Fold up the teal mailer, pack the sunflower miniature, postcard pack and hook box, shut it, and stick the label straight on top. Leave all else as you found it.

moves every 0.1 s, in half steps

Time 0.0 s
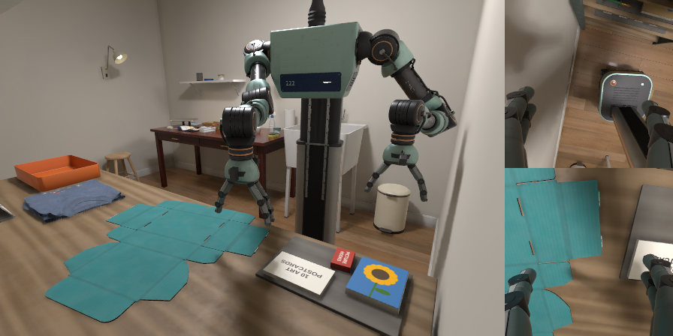C517 R492581410500600500590500456126t500425646i512574647m488574647e505517489 L606581441500600500411500545126t500575645i512426647m488426647e664535494

R498498504 L499498502
B501496497
B503484491
B505470483
L489494506 B506457475
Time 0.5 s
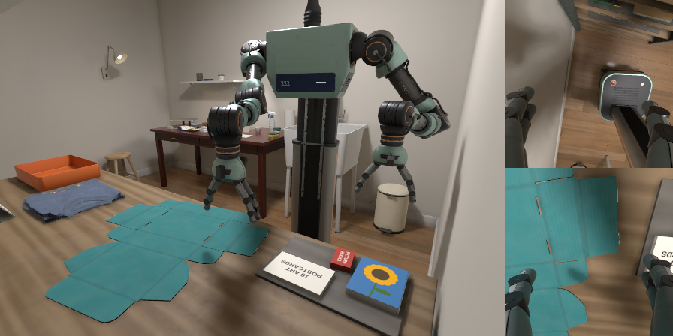C517 R480581416499600500588501452126t500425646i512574647m488574647e497517493 L595581441499600501412499548126t500575645i512426647m488426647e655536493

B507448470
R495498507 B508442467
B508444468
B507448470
B506458475
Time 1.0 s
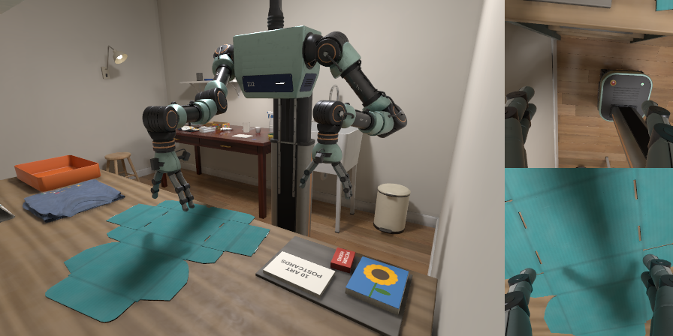C517 R435581438500600500582500442126t500425646i512574647m488574647e463517512 L552581450500600500418500558126t500575645i512426647m488426647e621535493

B504472483
B502486491
hold
hold
hold
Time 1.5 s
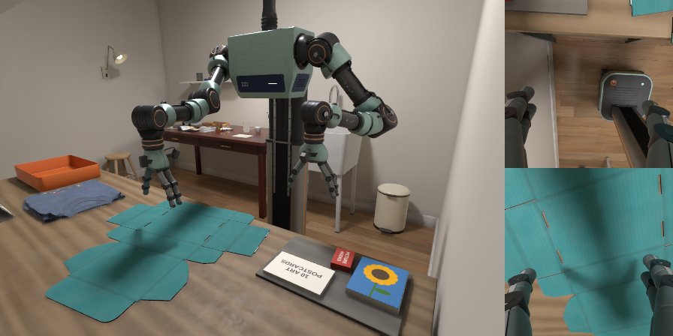C517 R429581442500600500580500440126t500425646i512574647m488574647e455517518 L546581452500600501420499560126t500575645i512426647m488426647e612535494

hold
hold
hold
hold
hold
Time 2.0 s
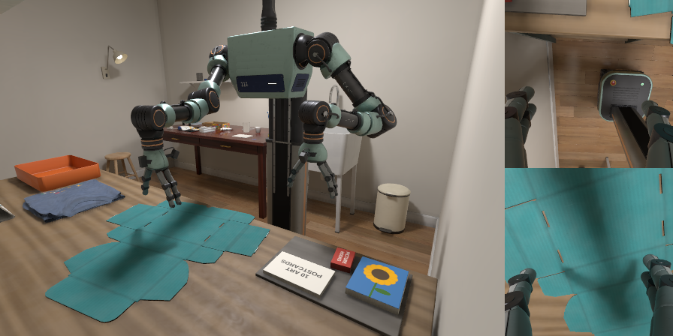C517 R428581443500600500580500440126t500425646i512574647m488574647e455517518 L545581452500600500420500560126t500575645i512426647m488426647e612535494

R486488511495524482500 L472490485496512509500t500498500i500502500m500502500
R469480521490548469500 L439480471495526517500t500490500i500510500m500510500
R461478524500554480500 L424476469494530519500t500488500i500512500m500512500
R463478523513554495500 L425476467491532520500t500489500i500511500m500511500
R470476519514554498500 L430476465490532522500t500492500i500511500m500511500
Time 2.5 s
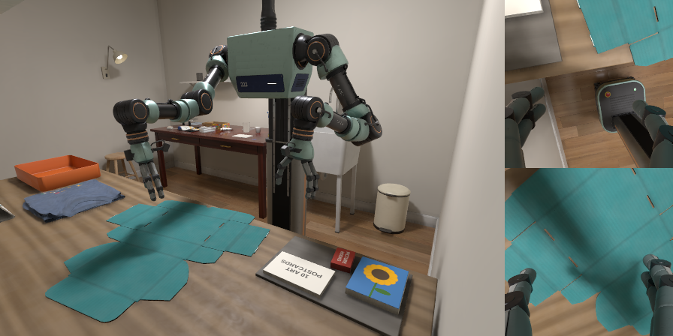C517 R421576447513599499547493412126t500425646i512574647m488574647e448518520 L528576443484599497437492578106t500562646i512439647m488439647e600542492

R472476523511556494500 L433478464492530523500t500494500i500504500m500504500
R471476522507556490500 L430478465493530521500t500494500i500504500m500504500
R468478523504554486500 L429478467493530521500t500495500i500504500m500504500
R465478524502554486500 L425476467493530521500t500498501i500506500m500506500
R465478524504554486500 L428476466491530520500t500502500i500502500m500502500
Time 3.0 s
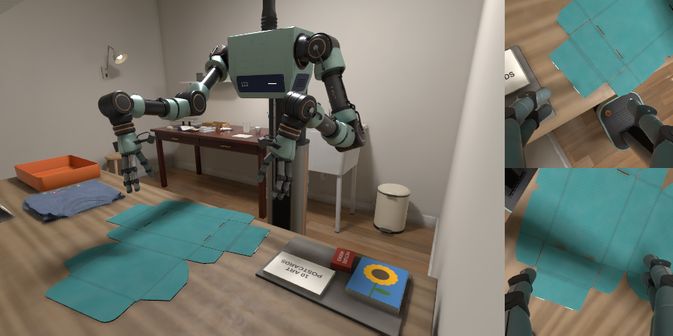C517 R412570452522597495496496400126t500425646i512574647m488574647e440518524 L508570433464593498465488593092t500556646i512447647m488447647e584547486

R468478523504554486500 L430478465490530522500t500499500
R470476524503556488500 L430478465492530523500t500488500i500509500m500509500
R472478525504556486500 L430478465493530521500t500498499i500501500m500501500
R470478524502556486500 L428476464493532521500t500494500i500506500m500506500
R468480523504554486500 L430478465491530520500t500505499i500496500m500496500
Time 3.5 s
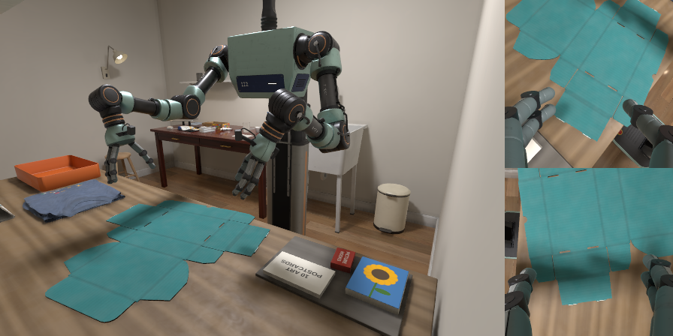C517 R404565458529595484446503416126t500425646i512574647m488574647e433522530 L488565422446584506496490599082t500551646i512451647m488451647e568546478

R471480522503550488500 L434480466491528520500
R483486514501530492500 L460486482496516514500
R497494507501510498500 Lt500501500
L504496502
R504496502500500500500
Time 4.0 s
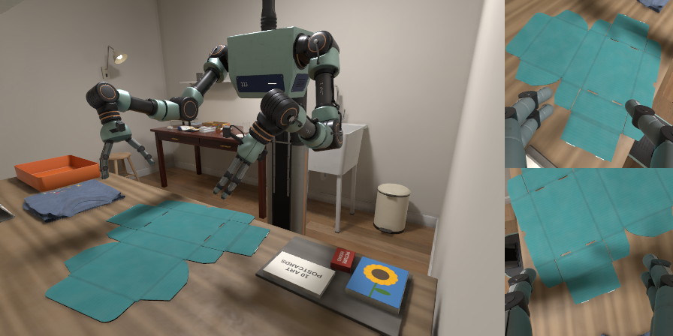C517 R400563460529594480431506428126t500425646i512574647m488574647e430523534 L481562419441580509506493600089t500554646i512448647m488448647e561543473

R502498501
hold
hold
R500498504
R502496505 L502498505
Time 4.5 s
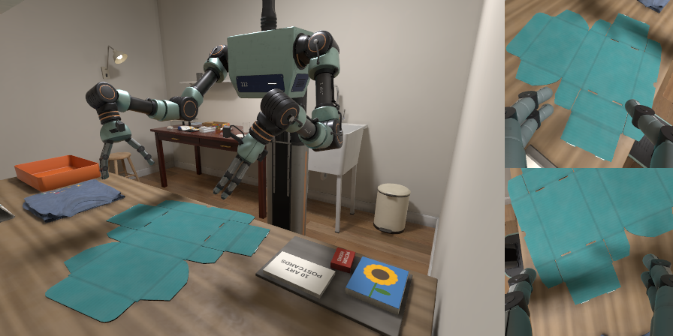C517 R400563460530593480431507428126t500425646i512574647m488574647e430523534 L481562419441580509506493600089t500554646i512448647m488448647e561543473

hold
hold
hold
hold
R499506502e497504497 L499506502e495506498
R501518503e499516497 L501518503e495520498
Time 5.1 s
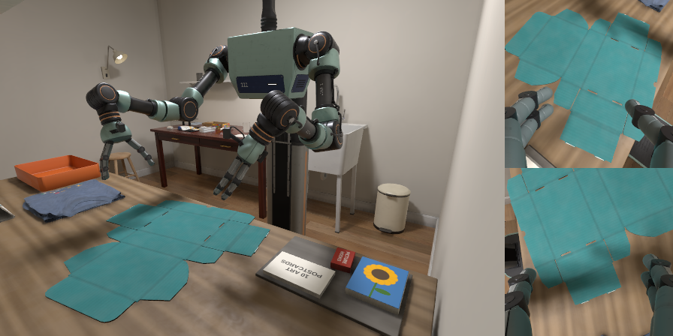C517 R400564460530593480431507428126t500425646i512574647m488574647e430524534 L481564419441580509506493600089t500554646i512448647m488448647e561544474

R501532503e499530497 L502532501e496532498
R501544503e498538499 L502544501e497540501
R501550503e500540500 L501550503e497542501
R501544503e498538499 L501544503e496540500
R501536503e499536497 L501536503e496538498
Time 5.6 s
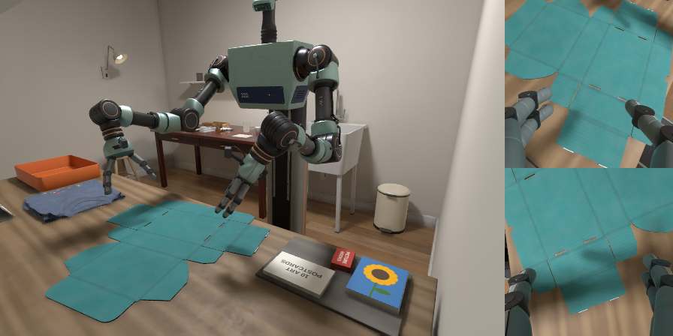C517 R400576460530593480431507428126t500425646i512574647m488574647e430535534 L481576419441580509506493600089t500554646i512448647m488448647e561555474

R501534503e499536497 L499534502e495538498
R501538503e499538497 L499538502e495540498
R502540501e499536497 L502540501e496540498
R502538501e499536497 L502538501e496538498
R501536503e499536497 L501536503e496540498
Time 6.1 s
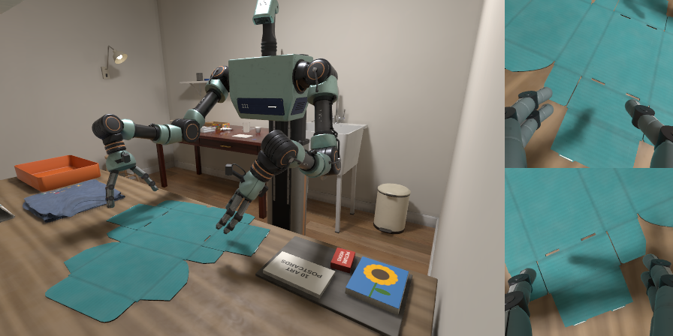C517 R400588460530593480431507428126t500425646i512574647m488574647e430546534 L481588419441580509506493600089t500554646i512448647m488448647e561566474

R501534503e498536499 L501534503e496538498
R501532503e497536497 L501532503e495538496
R501520503e497528497 L501520503e496532494
hold
hold
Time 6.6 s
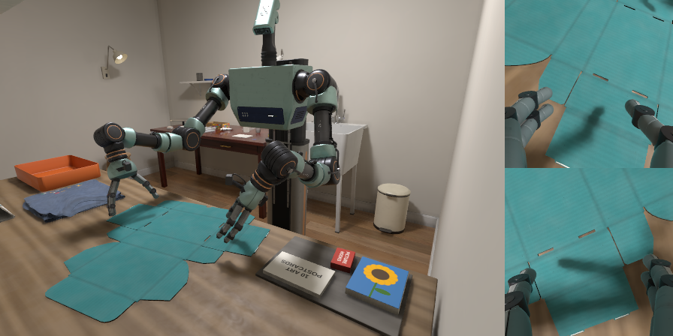C517 R400593460530593480431507428126t500425646i512574647m488574647e430554534 L481593419441580509506493600089t500554646i512448647m488448647e561574474

R501498503
hold
hold
R502534501 L501536498499502497500
R503566499 L502566496498504495500
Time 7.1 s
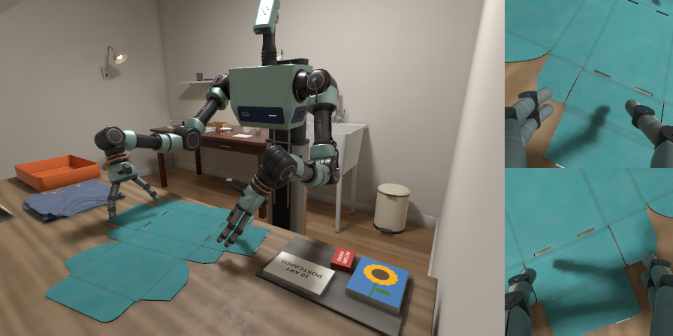C517 R401599460530593480431507428126t500425646i512574647m488574647e430554534 L481599419442581510507493600089t500554646i512448647m488448647e560575474

R504562500 L501562498
R504538502 L499538502
R514518508 L500522515m500499500
R523516517 L499522526
R531512529503504497500 L504520530505502498500
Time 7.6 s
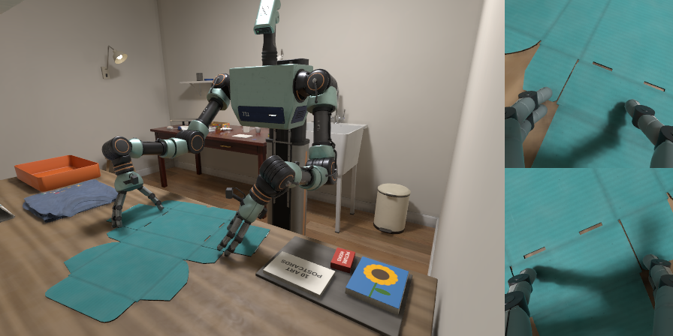C517 R403605461528594478430504428126t500425646i512574647m488582643e433558537 L481604421442581507508498600094t500554646i512448647m488438645e560577478

R538508543503508497500m500490504 L513518534507506499500m500507502
R540506553504508495500m500487506 L521516536510510498500m500513503
R541504560504510495500m500485506 L525514537511510496500m500519504
R541506560504510495500m500484507 L525512537511508496500m500523504
R542506558504510495500m500483507 L526514535510508498500m500526504
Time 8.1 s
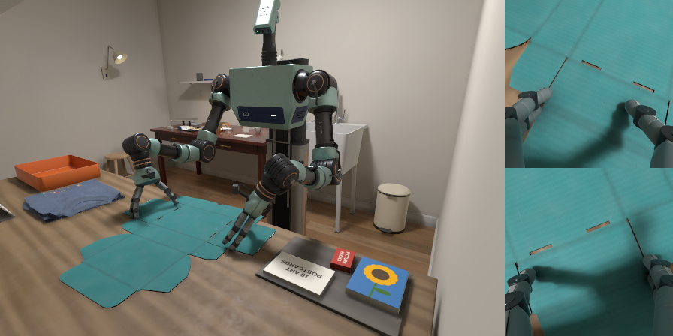C517 R413605475525594475425503434126t500425645i512574647m488581644e443572549 L485604429443581511516498599096t500554646i512448647m488434644e565579483

R540506557505510493500m500482507 L524514535510510498500m500527504
R542508558505510493500m500482507 L526514535511510496500m500528503
R541508560505510493500m500482506 L525514537511510496500m500529503
R541508560505510493500m500481506 L525516537511510496500m500529502
R541510560505510493500m500480506 L525516537511508496500m500528501
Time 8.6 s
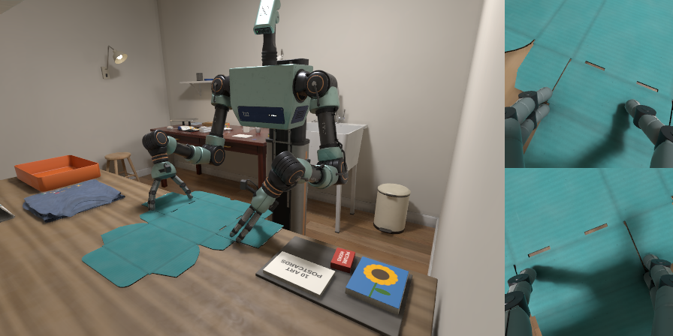C517 R423605489523593472419503442126t500425646i512574647m488577645e452580563 L491604436444581515526500597091t500554646i512448647m488444646e571579486

R537506554505510493500m500481506 L524512535512508497500t500499500i500503500m500517501
R516484529503508493500m500481506 L510492522t500490500i500509500m500514500
R487464499499506493500 L494470515509498504500m500506500
R451468476485512494500m500493502 L475470537502488525500i500504500m500499500
R425480467473520492500m500509497 L468484571498482543500t500501500i500503500
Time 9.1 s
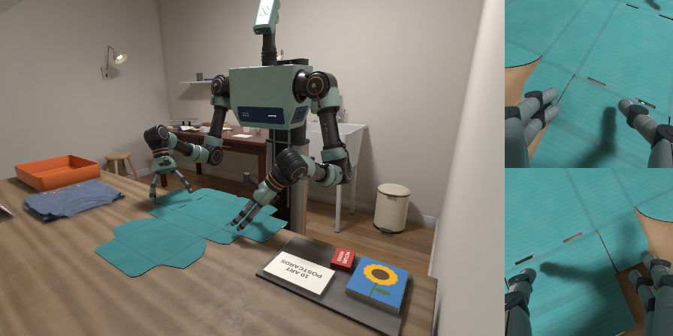C517 R419600490523590464414502450124t500425646i512574647m488559651e449581570 L489600444434574516523500597073t500545646i512455647m488455647e577580489

R413492468462526492500m500514496 L466496592494478552500t500502500
R408496466458528492500m500513496 L465500594494476554500t500500499
R410500462457528494500 L465502589494476554500t500499500m500502500
R407502459457530494500 L466508581495478550500t500490499i500508499m500510499
R407504459457530494500 L475518561495482537500t500497500i500502500m500502500
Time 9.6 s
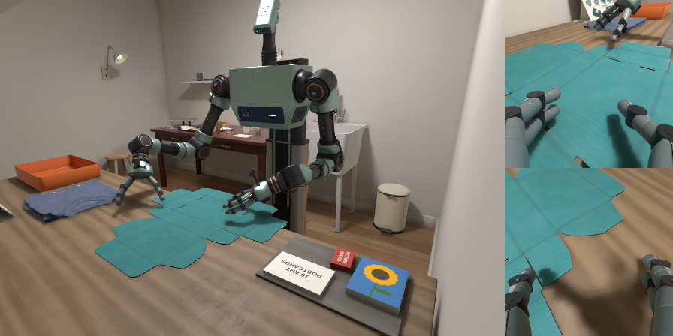C517 R394599479515568428403495475126t500425645i512574647m488573647e433576582 L479600468407535495499511599066t500542645i512460647m488458646e582581530

R409502460456530496500 L484530541496488524500t500488499i500508499m500508500
R417504459460528497500 L493536521t500503500i500496500m500498500
R427510457466526498500 L499538508
R456522452478518499500 L501524503
R482532453489508500500 Lt500507501
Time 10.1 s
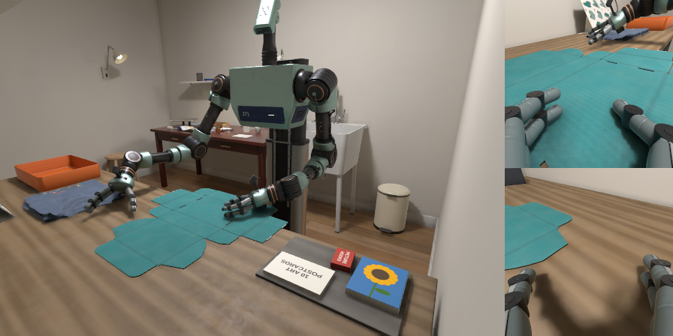C517 R376602466501544410400494496126t500425645i512574647m488573647e429574578 L477605471404526491494513599063t500538645i512457646m488459646e578578540

R497524468 Lt500508501m500496500
Lt500509501
Lt500510501m500495501
Lt500511501
Lt500512501m500494501
Lt500513501
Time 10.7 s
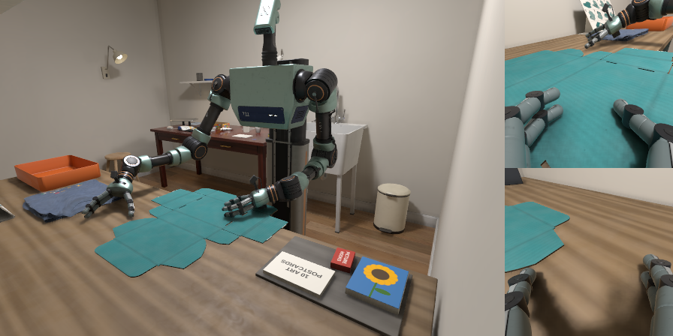C517 R375604464500544410400494497126t500425645i512574647m488573647e430574573 L477605471404526491494512599064t500540645i512457646m488460647e579579540

Lt500514500m500493500
R499500497 Lt500515500m500492500
Lt500516500m500491500
Lt500516500
Lt500516500
R500498500 Lt500517499
L501520507494502499500
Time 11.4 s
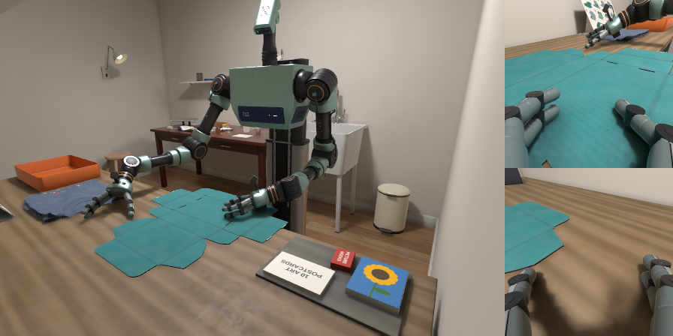C517 R375604463500544410400494497126t500425645i512574647m488573647e430574573 L477605471404526491494512599068t500541645i512457646m488456646e579579540

L502520510483502508500t500518499
L504518511475502511500m500497501
L504518511473500512500
L502518510479500508500t500516500m500499501
L502518505488502501500t500503501i500501500
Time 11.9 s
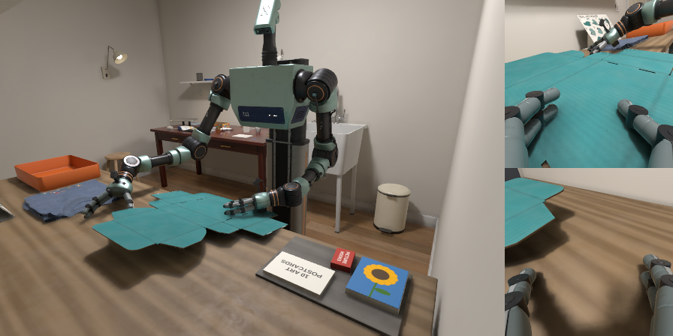C517 R375604463500544410400494497126t500425645i512574647m488573647e430574573 L477605472401511487491527596073t500545645i512457646m488453647e580578541

R512500492 Lt500489500i500509500m500509500
R534498478 Lt500476496i500518498m500519498
R547498468 L501518503498500495500t500467492i500524496m500527496
R552498466500502500500 Lt500476495i500514498m500522497
R542494468495498498500 Lt500494499i500500501m500508499
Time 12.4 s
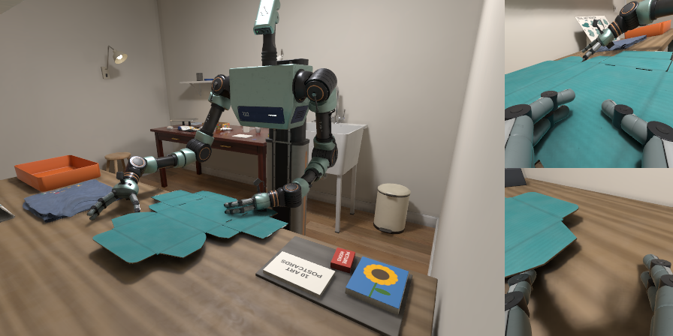C517 R384604458500544410400494497126t500425646i512574647m488573647e436577570 L477606473401511488491528596029t500520641i512478644m488470645e580578542

R521486477482490492500 Lt500511503i500489502m500498500
R505484485474486491500 L503512499503502493500t500516504i500487502m500494501
R498484490474486491500 L500512500513502486500t500516503i500489501m500492501
R499486493482490492500 L500514500521500483500t500515503i500492501m500491502
R498488495491496496500 L501516498523500482500t500514502i500494500m500490501
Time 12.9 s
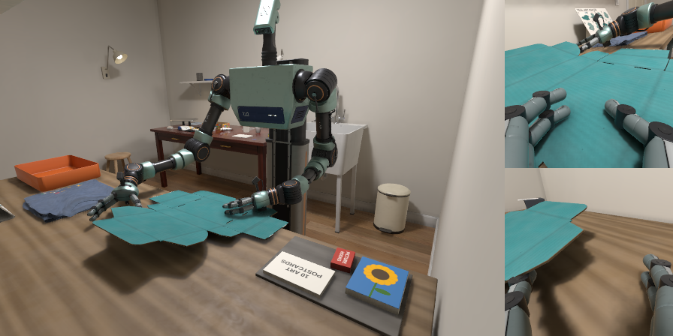C517 R387600454512525404401500488126t500425646i512574647m488573647e434575567 L477605472402518488493522597046t500530644i512464646m488469645e579578542

R502482495495490498500 L501518498523502482500t500511501i500496500m500490501
R509462489495476498500 L501520498524502480500t500509501i500497500
R519450487493466497500 L503520499519500482500i500498500m500490501
R533450489495464498500t500498499 Li500498500
R550456491497462497500 L504524500t500504500i500497500m500489502
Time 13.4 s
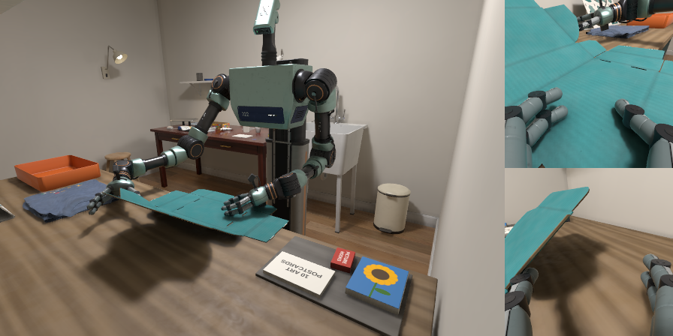C517 R391591452533519408406499466126t500428647i512574647m488573647e427569561 L476605472405530491494511599061t500541645i512459647m488466645e577579541

R567462492497462497500t500496498 Lt500503500m500488502
R579474495499466497500t500494498 Lm500486502
R584484502503468499500t500493497 Lm500486502
R588496508505472502500t500492497 Lm500484502
R587508516507476503500 Lm500483502
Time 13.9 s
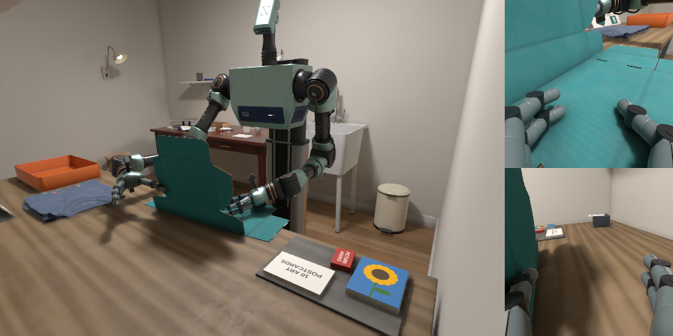C517 R412584453560519423421499438126t500426646i512574647m488573647e430569557 L476605472405530491494511599066t500544645i512457647m488464645e577579541

R579522520508480506500 Lm500482502
R573536523509482509500 Lm500481501
R559546524509486509500 L503524497509500495500m500480501
R546554525509490509500 Lm500479501
R529544517507494505500t500498499 Lm500478500
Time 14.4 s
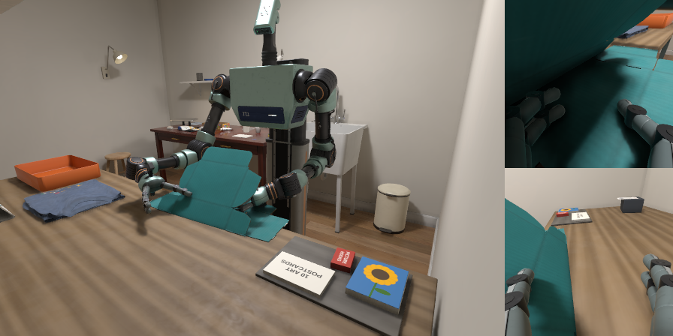C517 R430594461569529434431500427126t500423645i512574647m488573647e439575560 L477605472405530492495511599067t500544645i512457647m488462646e578578541

R515524506t500499499 Lm500478500
R494516493501500503500 Lm500478499
R470506474497506503500 Lm500477499
R449504467495512502500t500495498 Lm500477499
R438504468495514502500 Lm500476499
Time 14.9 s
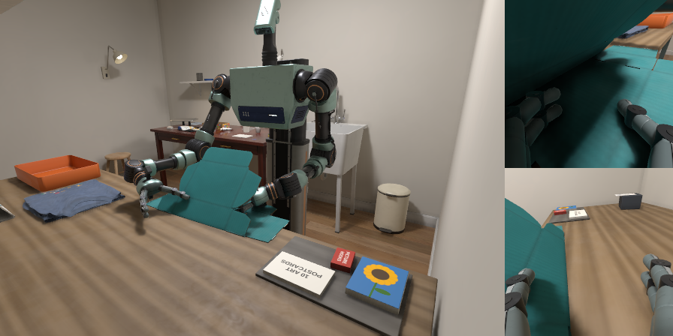C517 R425595458568528432429502429126t500423644i512574647m488573647e436573557 L477605472405530491494511599071t500544645i512457647m488455647e578579541

R436510476498516504500
R434516486502520505500t500499500 L502522496
R433516503508522508500t500510501i500492500m500492500 Lm500484498
R432512520517522512500t500515501i500488500m500488500
R429510532522522514500i500489500m500489500 Lm500485499
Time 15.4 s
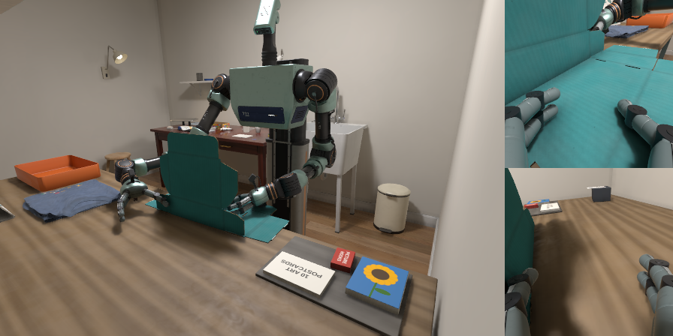C517 R407599457553536424418501443119t500431646i512567647m488566647e430570559 L477605472405530492495511599072t500544645i512457647m488453647e578579541

R431506537524520515500t500510500i500490500m500490500 Lm500486499
R433504543526518516500t500507500i500489500m500489500 Lm500487499
R433502547527518514500t500506500i500489500m500489500 Lm500488499
R449498556525516513500t500506500i500489500m500490500
R485494563518514508500t500507500i500489500m500489500 Lm500489499
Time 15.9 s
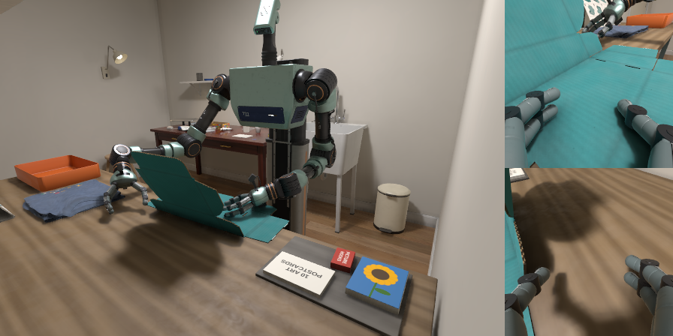C517 R389600471534559427409500458090t500443646i512551647m488551647e424569570 L477605472405530492495511599072t500544645i512457647m488454646e578579541

R521492571513514506500t500507500i500489500m500489500 Lm500490500
R550492570505512502500t500508500i500490500m500490500
R552492551500508500500t500508500i500496500m500496500 Lm500491500
R528496521t500509500i500497500m500497500
Rt500509500 Lm500493501
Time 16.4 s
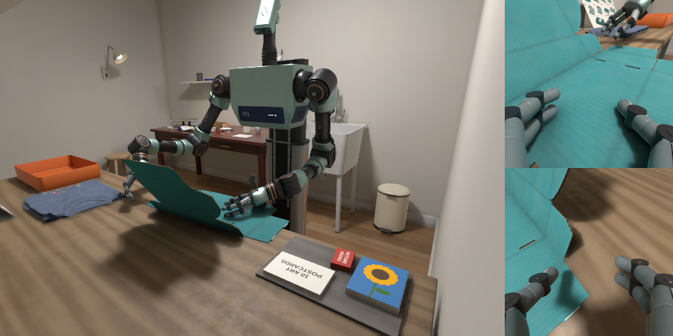C517 R397598487525564427406499467068t500455646i512540647m488540647e428573591 L477605472405530492495511599072t500544645i512457647m488453646e577579541

Rt500504500i500492499m500492499
R500500496t500502500i500499500m500499500 Lm500494501
R513496495511490500500t500505500i500495500m500495500
R533492489526474501500 Lm500494500
R547496482537464501500t500505500 Lm500495500
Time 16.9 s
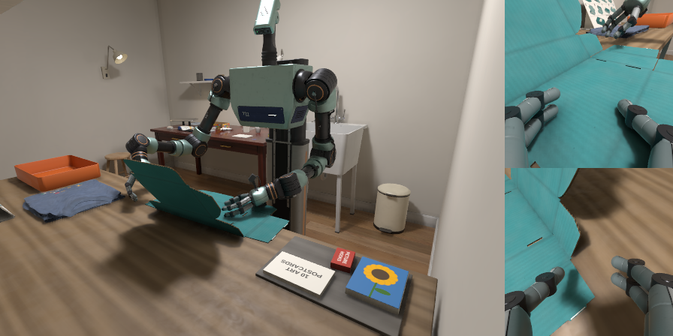C517 R400597486531570436409503459055t500462646i512535647m488535647e428574585 L477605472405530491494511599072t500544645i512457647m488454647e578579541

R550506481539462500500t500503499i500497499m500497499 Lt500499501m500496500
R539520487530470500500t500509499i500493499m500493499
R518538493515484500500t500501500i500499500m500500499 Lm500496501
R508538506504498500500i500501500m500501500 Lm500496501
R513520521502506501500 Lt500498500
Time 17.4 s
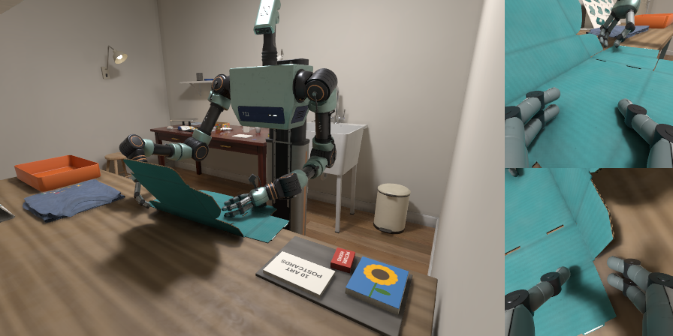C517 R409603485542581459419512442047t500467645i512531646m488531646e432574569 L477605472405530491494511599072t500545646i512457647m488455647e578579541

R518510534502510501500t500499500i500502500m500502501 Lm500497500
R520510539503512499500m500501501 Lt500498499
R504496521497516497500 Lm500498500
R475472493488518497500m500497501
R445462467473522497500m500496500
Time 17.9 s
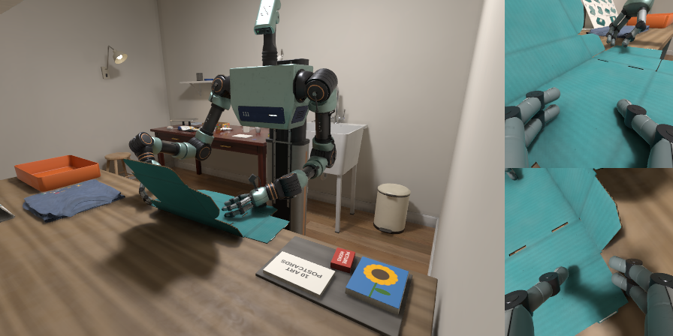C517 R409600490536579450413509452050t500466646i512532646m488535647e432576580 L477605471405530491494511599070t500543645i512457647m488456646e578579541

R426482454459528499500 Lm500498501
R437500464462526501500
R468502484480516500500
Lm500499501
hold
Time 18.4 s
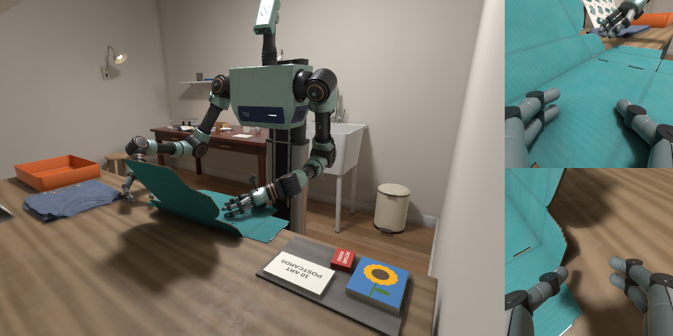C517 R397598482526564428406500466050t500466646i512533646m488533647e429574586 L477605472405530491494511599070t500543645i512457647m488456646e578579541

hold
Lm500500501
R500502496 Lt500500501
hold
hold
Lt500501500m500500501
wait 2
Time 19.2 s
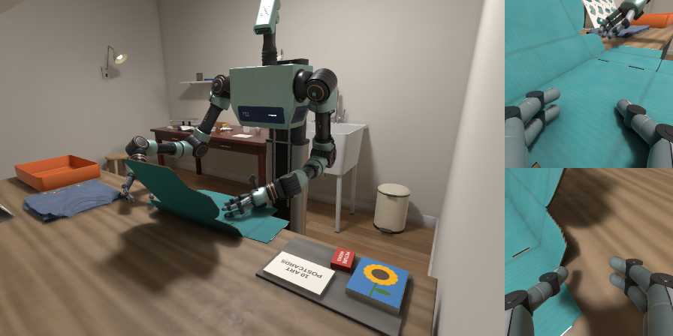C517 R397598482526564428406500466050t500466646i512533646m488533647e429574586 L477605471405530491494511599070t500544646i512457647m488456647e578579541

R542514484500506500500t500495500i500506500m500505500 Lm500500501
R582524473498512499500
R590522465493508497500i500505500 Lm500501501
R573516464485496495500
R553510475479484493500 Lt500501499
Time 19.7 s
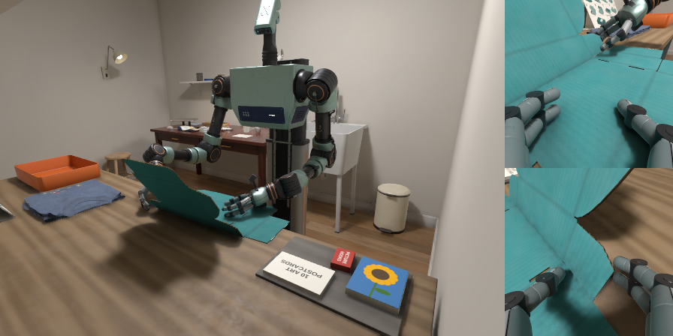C517 R416602475526557422405500468059t500462645i512538646m488538647e445581584 L477605471405530491494511599070t500544646i512457647m488457647e577579541

R534502493476478489500
R515494515476476489500
R505490533480474491500
R512486538488470493500
R521482536495466496500 Lm500501500
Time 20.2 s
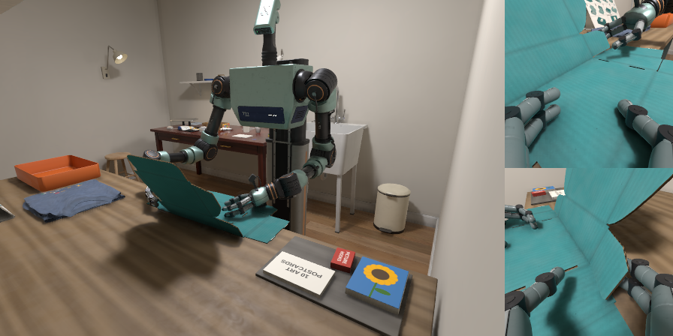C517 R421599482550541424416500445060t500461645i512540647m488538647e440579589 L477605471405530490494511599070t500544645i512457647m488457647e578579541

R531478529498466499500i500498500 Lt500500501
R540478522500466500500
R553482508500468500500i500497500
R562488493500474500500
R564496474500490500500i500496500
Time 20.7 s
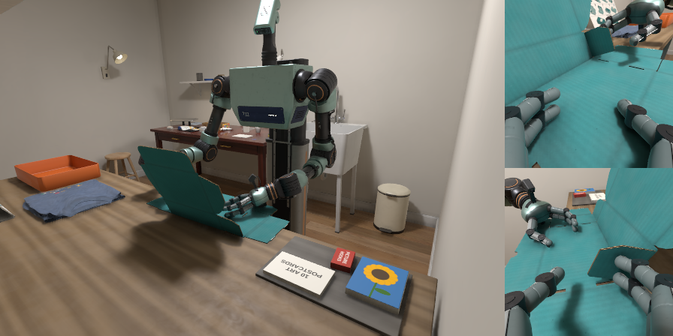C517 R435595485569540439434500425060t500461645i512539647m488538647e440579584 L477605471405530491494511599070t500544646i512457647m488456646e578579541

R562502458500506500500
R550510450500520500500i500497500
R539516447500530500500
R526520446501536498500i500500501
R517522446500534500500t500504500i500497500m500496500
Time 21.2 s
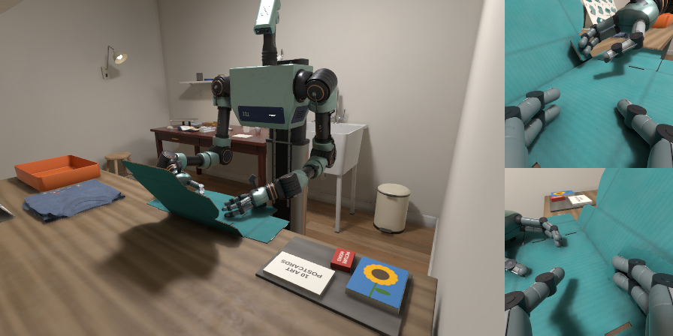C517 R446598472553540425418500443058t500461645i512536647m488538647e460584579 L477605471405530491494511599070t500544646i512457647m488456646e578579541

R508514466502520501500t500503500i500498500m500498500 Lm500502501
Rt500509499i500493499m500494499
R499502497500502500500t500515497i500488498m500489498
Rt500516497i500487498m500487498
Rt500496501i500503501m500501501
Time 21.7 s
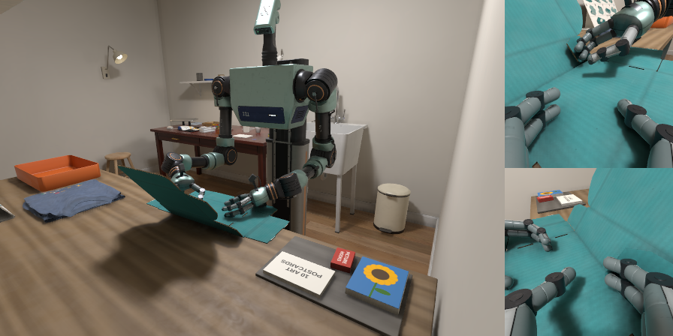C517 R446600469548540422415500448030t500477643i512524645m488525645e466584577 L477605471405530491494511599070t500544646i512457647m488457647e578579541

R497500501500496500500i500508501m500507502
R493490521500484500500m500510502
R485480544500472500500i500504500m500508501
R470478559500464500500m500506500
R455482561500464500500m500504500 Lt500499499
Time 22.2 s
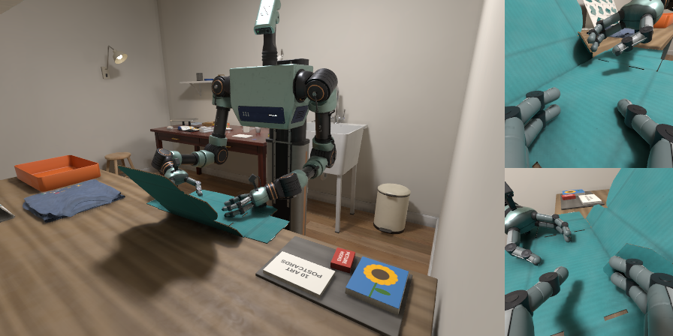C517 R442596480563541434428499431051t500466646i512533646m488536647e454583581 L477605471405530491494511599070t500544646i512457647m488457647e578579541

R438490556501476498500m500499500
R431500553m500497500 L502518501t500496500i500504500m500505500
R449510567496510494500 L502496495510504493500t500488500i500512500m500512500
R477516577491522491500 L498470484510510493500t500488500
R495510555492518492500 L484458458509526489500t500488500i500512500m500512500
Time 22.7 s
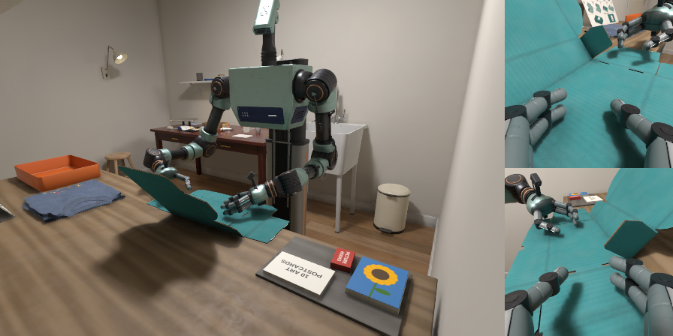C517 R429597498563535431426500433050t500466646i512533646m488534647e438577600 L476601469406534498500508600050t500534645i512467647m488466647e578580537

L473466433507542484500t500488500i500512500m500512500
R503500497 L469478416507548479500t500488500i500512500m500512500
L467480416505548478500t500488500i500512500m500512500
L478482446502532486500t500490500i500511500m500512500
L492488483501514494500t500495499i500504499m500504499
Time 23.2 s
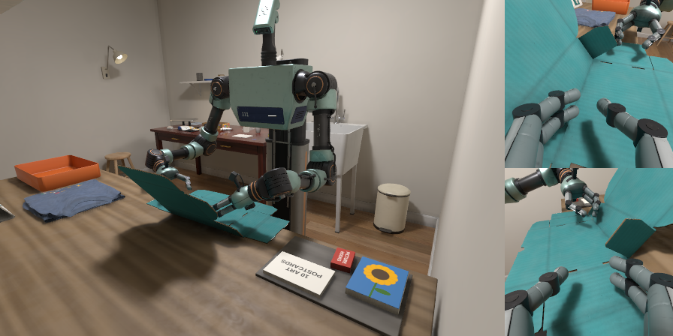C517 R429597497563534430425501434050t500466646i512533646m488534647e438576604 L468596451418547533537500593018t500517645i512483647m488482647e565583496

Lt500499500i500501500m500502500
Lt500498499i500502499m500502499
Lt500492497i500507498m500507498
Lt500499500i500503500m500503500
L501500498t500497499i500503499m500503499
